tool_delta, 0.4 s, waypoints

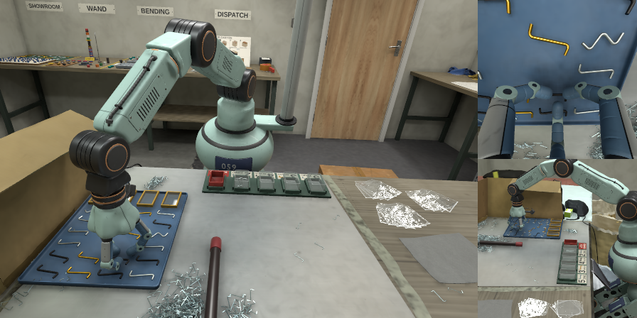R -234 477 453, 0 100 1, 85 0 -53, 18, tips 0 -17 132, 15 9 132, -15 9 133. Base. Camera 488, 2 45 89, 100 -4 0

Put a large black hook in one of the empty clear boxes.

R500500507500500500498t500503500i498499500m502498500
